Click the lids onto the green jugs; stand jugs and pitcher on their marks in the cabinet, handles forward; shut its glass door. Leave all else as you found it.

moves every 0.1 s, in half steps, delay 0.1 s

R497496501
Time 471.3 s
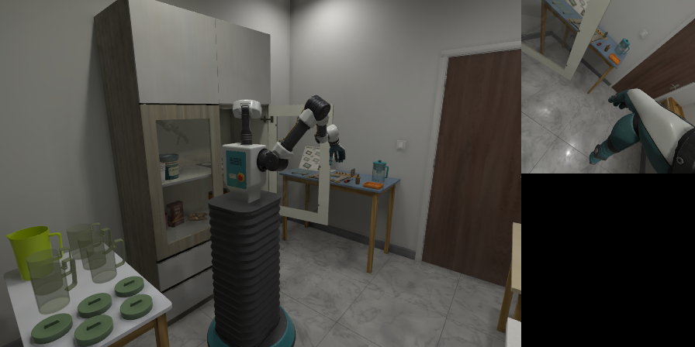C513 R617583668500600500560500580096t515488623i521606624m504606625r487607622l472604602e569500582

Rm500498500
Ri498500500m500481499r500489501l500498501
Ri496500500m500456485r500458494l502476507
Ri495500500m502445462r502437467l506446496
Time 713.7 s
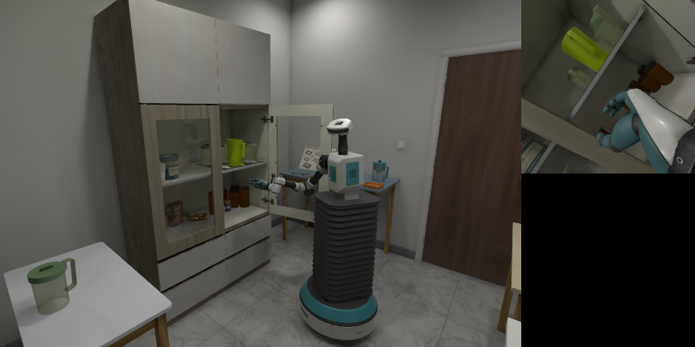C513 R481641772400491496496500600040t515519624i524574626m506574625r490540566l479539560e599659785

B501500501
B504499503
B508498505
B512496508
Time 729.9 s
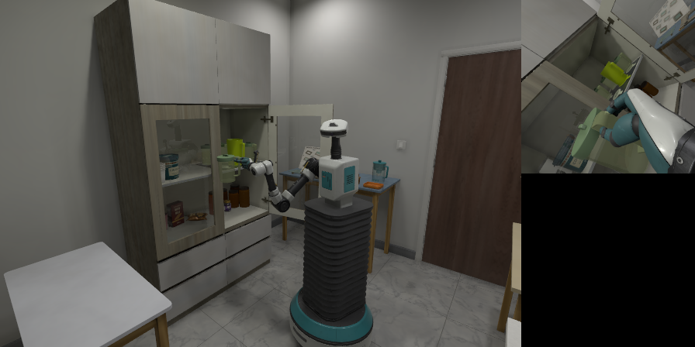C513 R463582691408491537538500593009t513532624i523551624m506560626r490542556l478542551e535653676

B502499490
B505497478
B509495464
B511493451
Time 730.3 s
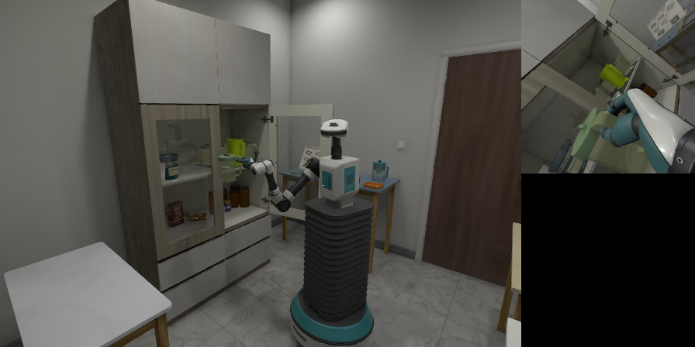C513 R464582696409492541541500591009t513531624i523551624m506560626r490542556l478542551e536653679

B514492439
B515491431
B516490426
B517489423
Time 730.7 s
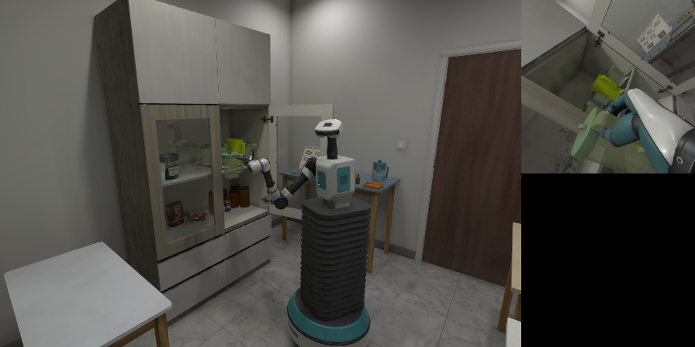C513 R466582722417492555555500583009t513531624i523551624m506560626r490542556l478542551e534653693

B517489424
B516490428
B515491434
B513492442
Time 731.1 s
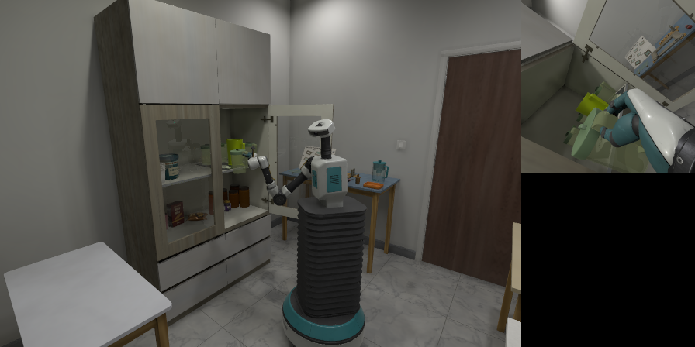C513 R475582756431492572572500569009t513532624i523551624m506560626r490542556l478542551e535653712

B510494454
B507496468
R504494495 B504497482
hold
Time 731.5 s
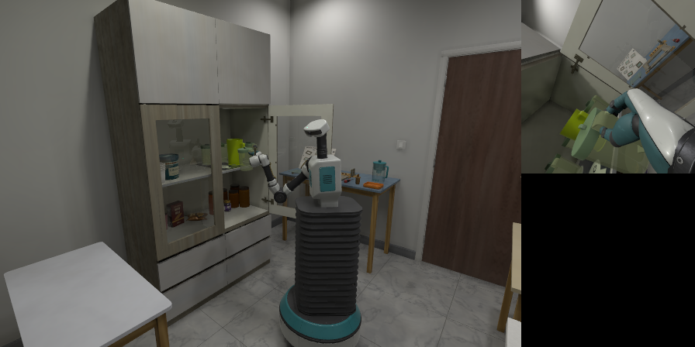C513 R485582775442492581581500558009t513532624i523551624m506560626r490542556l478542551e538654724

hold
hold
hold
hold
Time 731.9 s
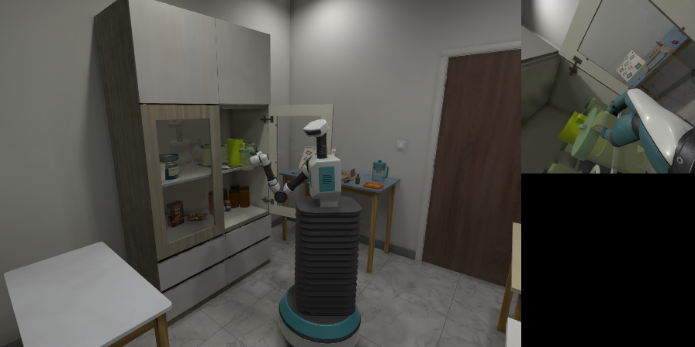C513 R486582777443491582582500557009t513532624i523551624m506560626r490542556l478542551e538653725

hold
hold
hold
R485492505499498502500
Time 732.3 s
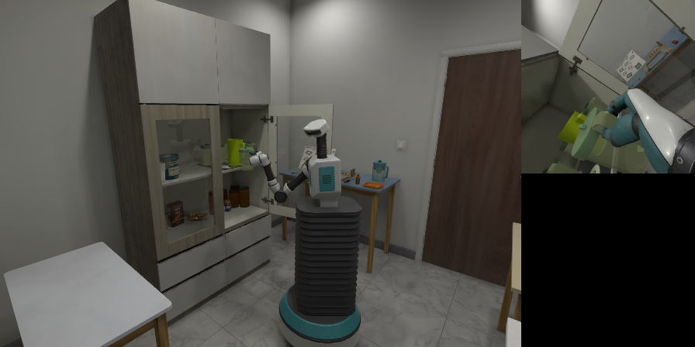C513 R486582777443492582582500557009t513532624i523551624m506560626r490542556l478542551e538653725

R463488513501494503500
R438484525501490503500
R422482534500486504500
R414480539500484506500
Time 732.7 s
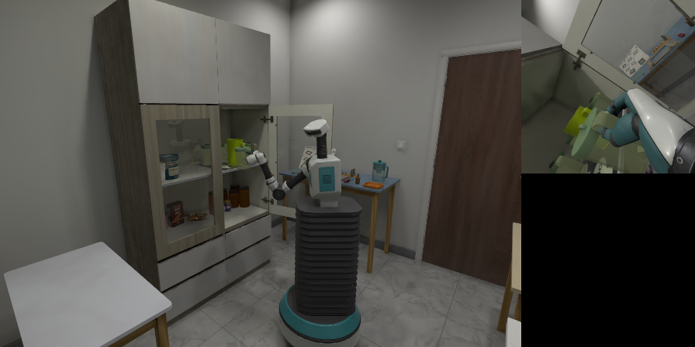C513 R476580781439491579579501561009t513532624i523551624m506560626r490542556l478542551e536650729

R410480542500484504500
R416484549499488504500
R423488560499490502500
R429494571
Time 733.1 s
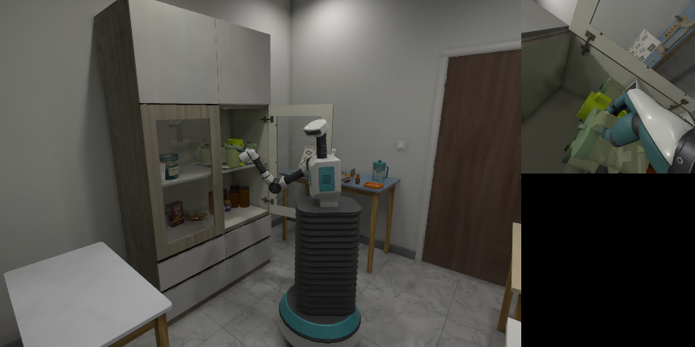C513 R457577791433490573573504568009t513532624i523551624m506560626r490542556l478542551e530639736

R435498578
R438500575
R442500565
R444500560
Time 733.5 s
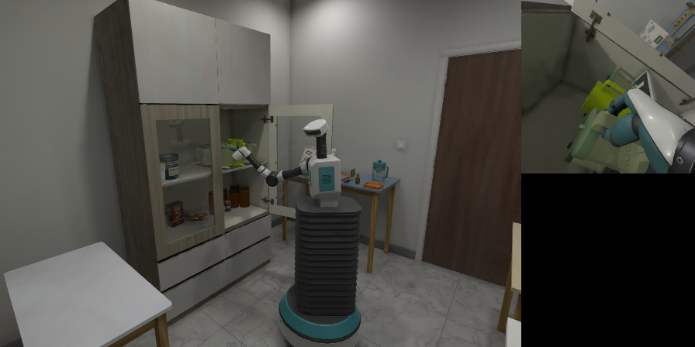C513 R443578807431489572572504569009t513532624i523551624m506560626r490542556l478542551e526627742

R452502552
R465508535
R479514520
R493520506
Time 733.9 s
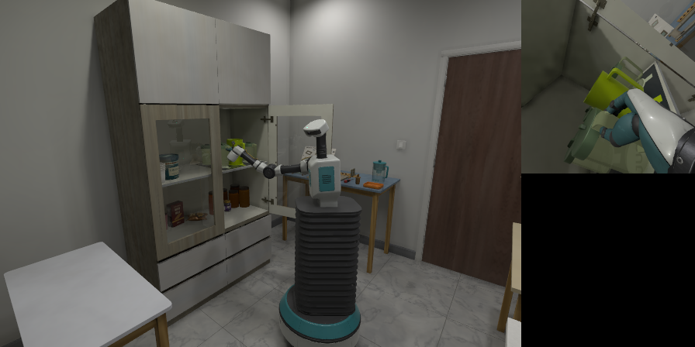C513 R433580817431489572572504569009t513532624i523551624m506560626r490542556l478542551e521612742

R500518500
R503510497
R504500495
hold
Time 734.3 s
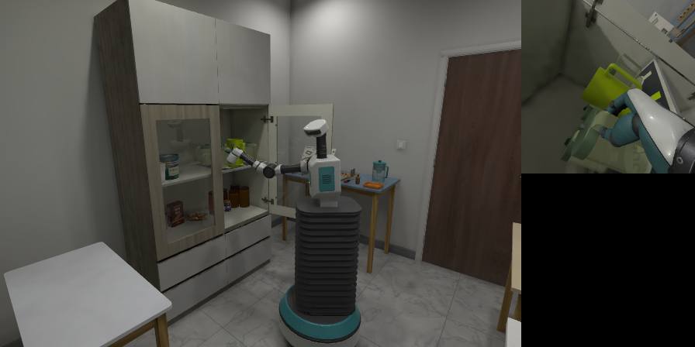C513 R433584818431489572572504570009t514532624i523551624m506560626r490542556l478542551e521612742

hold
Rt503518494r500501500
Rt502511497i500502500m500496498r500500502l501499502
Rt502498499i502514501m500506499r500498507l500499503
Rt501489500i502521501m500513499r500498505l501498507
Rt501485501i500519501m500513500r500498507l500499504
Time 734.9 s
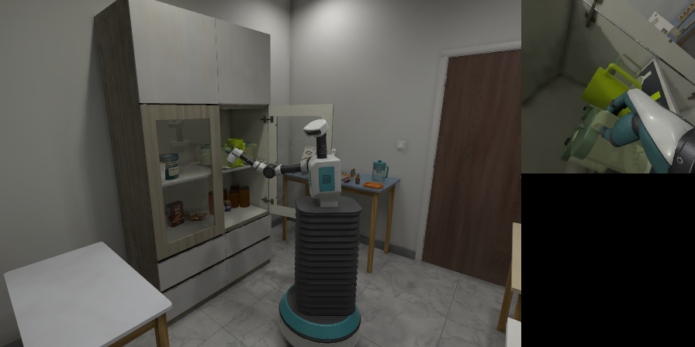C513 R433584818431489572572503570011t515533624i523556625m506562625r490542558l478541553e521612742

Rt500489501
Rt500496500l500500502
Rr500500502
hold
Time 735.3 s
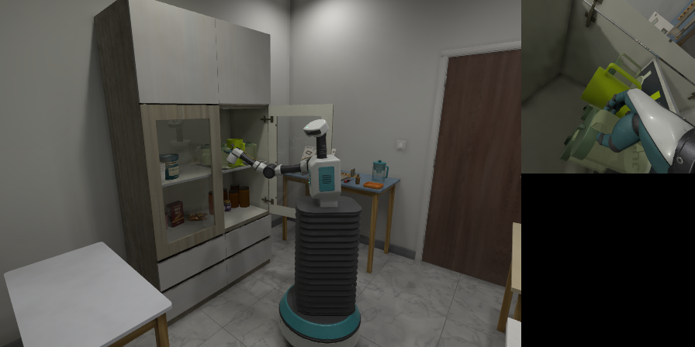C513 R433584818431489572572504570040t515519624i523574625m506575625r490540565l478540558e521612742

hold
R506494496t500498500i500502500m500502500l501499501
R519494484
R534494468t500498500m500501500
R545494457
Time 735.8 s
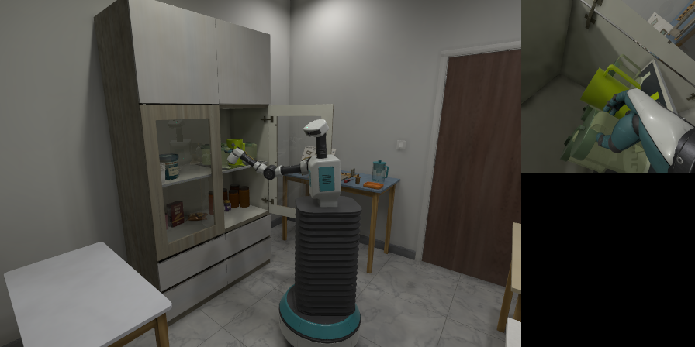C513 R435584816431489572572504570043t515518624i523576625m506576625r490540567l479539559e522614742

R552492454
R563494456499500502500
R572496459
R587500465502500501500
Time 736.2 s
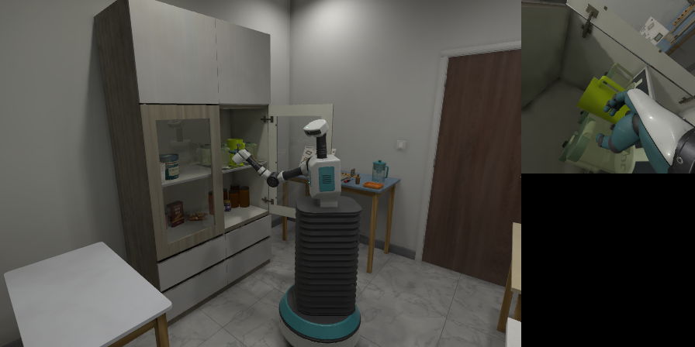C513 R446584807431490571571504570044t515518624i523576625m506576625r490540567l479539559e528629744

R600508470t500505500i500495500m500495500
R602528476506502502500
R595546482509502504500t500505500i500495500m500495500
R584560484511502504500t500504500i500495500m500495500
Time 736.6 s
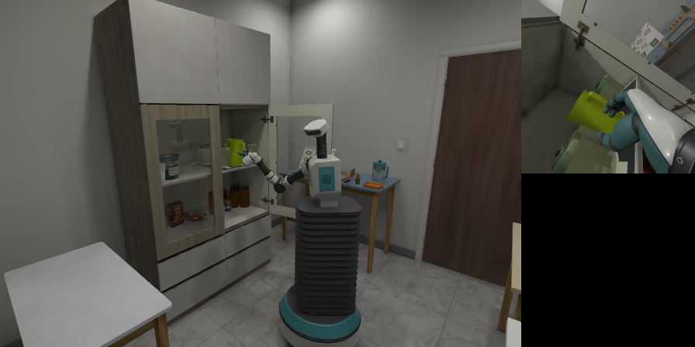C513 R465588801431487571572503570036t515522624i523572626m506572625r490540567l479539559e541642750

R572560485509504504500t500504500i500495500m500495500
R554548489507504505500t500504500i500495500m500495500
R537532493505502504500t500504500i500495500m500495500
R521512495t500504500i500494500m500495500
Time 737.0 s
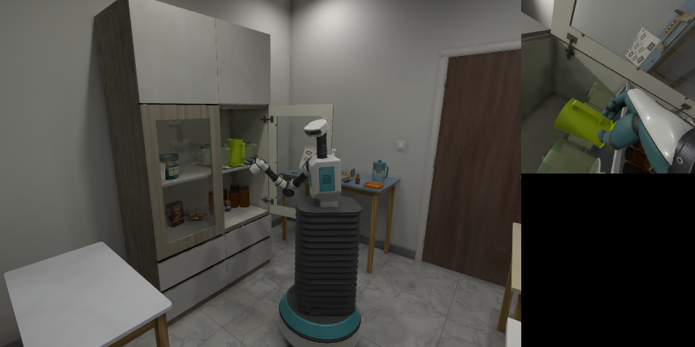C513 R479599799432481571572501569025t515526624i523566626m506566625r490540567l479539559e557652757

Rt500504500i500494500m500495500
Rt500504500i500494500m500495500
R501496498t500504500i500494500m500495500
Rt500505500i500494500m500495500
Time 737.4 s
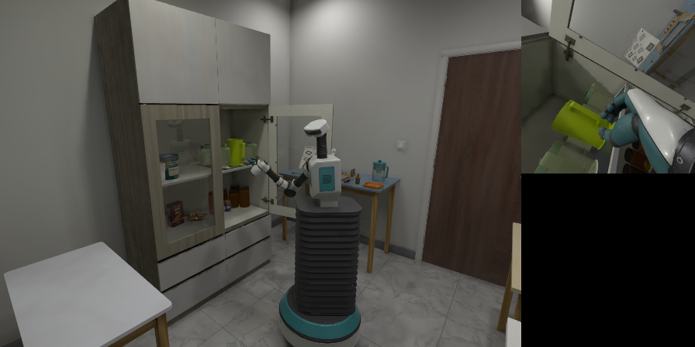C513 R480600799433481571573500569013t515531624i523559626m506560626r490540567l479539559e561653758

Rt500505500i500494500m500495500
Rt499505500i500494500m500494500
Rt499505500m500495500
Rt500505500 B498500501
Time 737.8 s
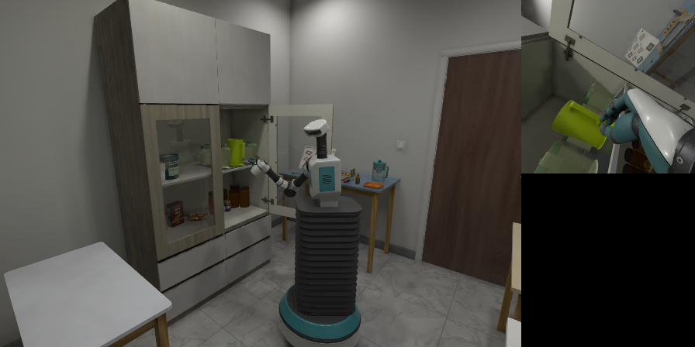C513 R480600799433481571573500569001t515537625i524552626m506553626r490540567l479539559e560653758

Rt500505500 B488500504
R503496497502500501500t500503499i500499499m500498499 B476500508
Rt501507497i499496498m500496498r500501498l500500499 B469499510
Rt501511496i499495498m500494497r500500497l500500497 B474499508
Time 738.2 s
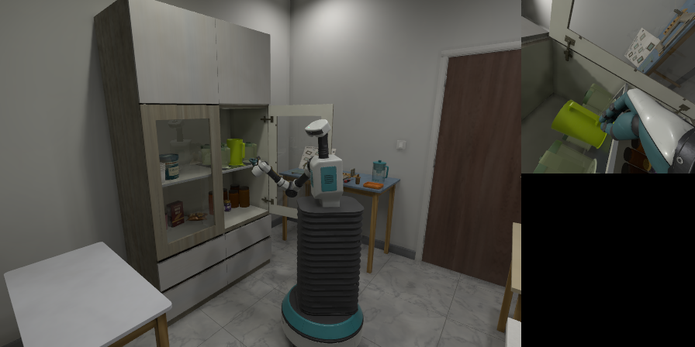C513 R483601797432480570572500570000t515540624i524550625m506551625r490540567l479539559e564653758

Rt500504499i499498499m500498499r500500497l501500497
Rr500500497
Rr500500497l500501498
Rr500501498
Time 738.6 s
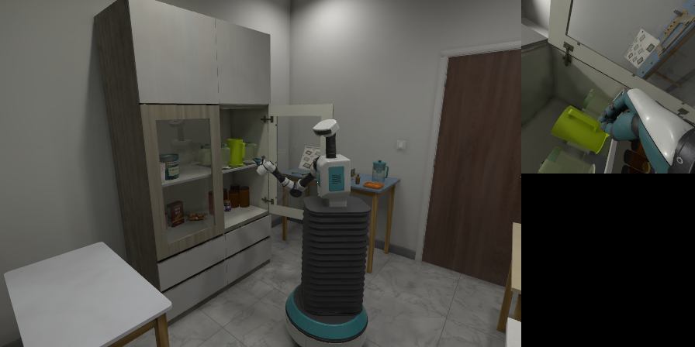C513 R489600796431480569571500571000t515541624i523550625m506550625r490540563l479539556e570653757

Rr500501498
hold
hold
hold
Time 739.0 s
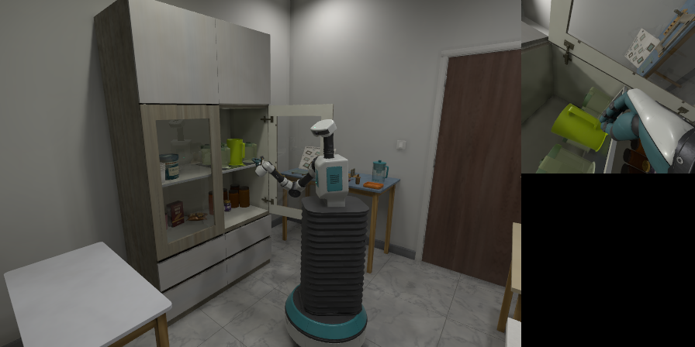C513 R488600796431480569571500571000t515541624i523550625m506550625r490541561l479540555e569653757

hold
hold
R513514494502504501500
R529534492503510503500
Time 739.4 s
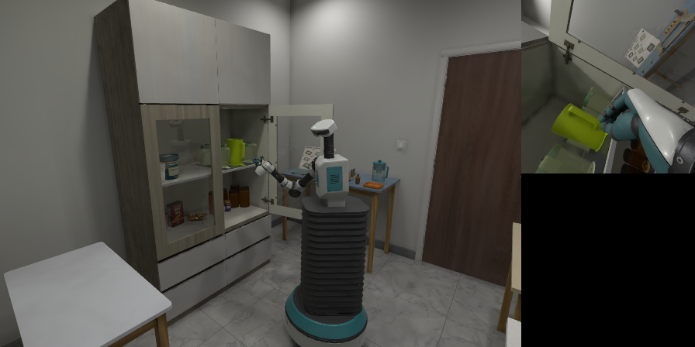C513 R488601796431480570571500570000t515541624i523550625m506550625r490541561l479540555e569653757

R544558492502514505500
R552574493504516506500
R559584491507516505500
R564586491507516505500
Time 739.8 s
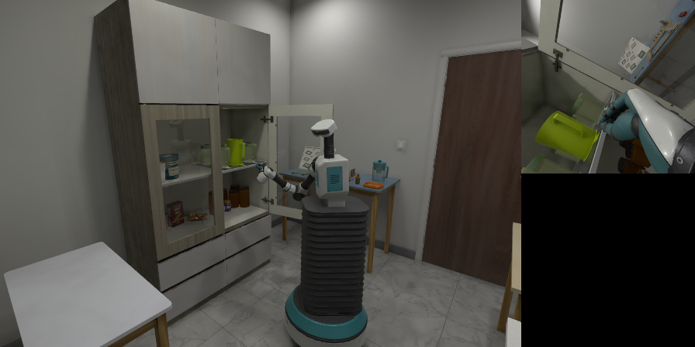C513 R497614795439476575577501563000t515541624i523550625m506550625r490541561l479540555e576660754

R568584490507516505500
R568580490509514506500
R572580487509512506500
R576578487509510506500
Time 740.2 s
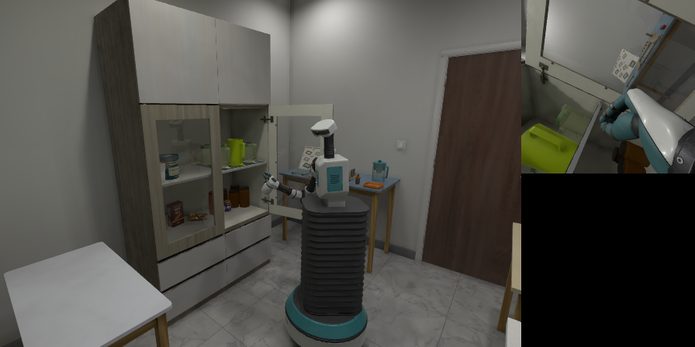C513 R511632793447470580583500555000t515541624i523550625m506550625r490541561l479540555e589667749

R578574488509508504500
R578572488511508504500
R581570485511506504500
R584568484512504503500
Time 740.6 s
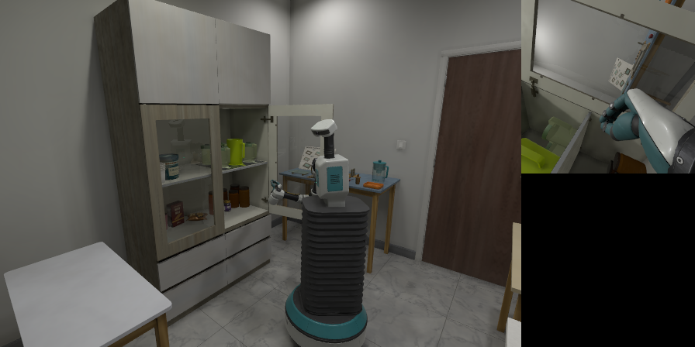C513 R528648791453463580586499550000t515541624i523550625m506550625r490541561l479540555e605671745

R588566485513502501500
R589564488513500501500
R591560487513498501500
R591556487511496500500
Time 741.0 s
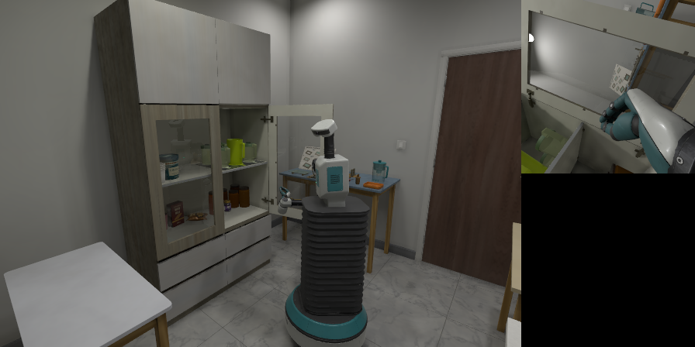C513 R546661788453455576587495550000t515541624i523550625m506550625r490541561l479540555e621671740

R593554487511494500500
R593550487511492500500
R597550489510490497500
R599548489508488497500
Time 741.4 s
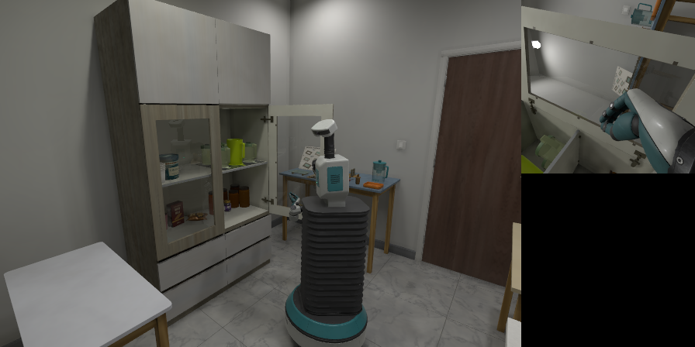C513 R565673785449450570584490554000t515541624i523550625m506550625r490541561l479540555e636668737

R598544491506486496500
R600542492506486496500
R601540495504484495500
R602538497502482494500
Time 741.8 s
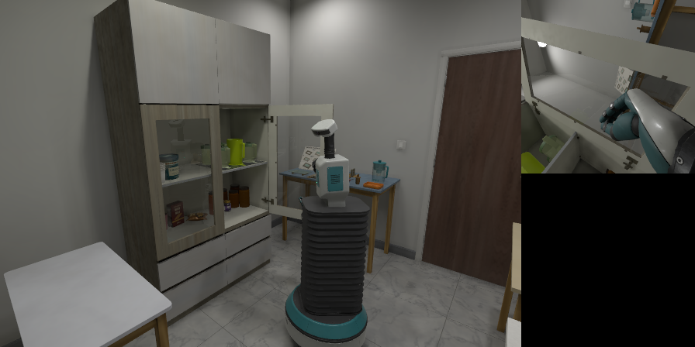C513 R586682784441448562578485561000t515541624i523550625m506550625r490541561l479540555e650661734

R603534500498482493500
R603530500497482492500
R606530503492482493500
R604526504490484492500
